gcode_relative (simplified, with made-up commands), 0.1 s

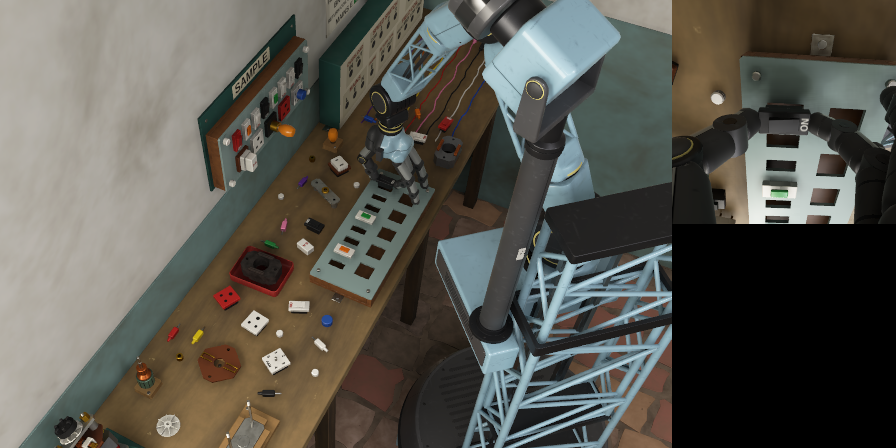R 495 244 871, 0 0 -100, -66 -75 0, 41, tips 0 -33 175, 30 94 177, 0 31 178, -30 95 176. Camera -799 734 2347, 61 -17 -77, -26 -97 1

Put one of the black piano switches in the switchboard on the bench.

G91 G1 X-0.2 Y0.4 Z-4.2 A0.0 B0.0 C0.0 S26.8
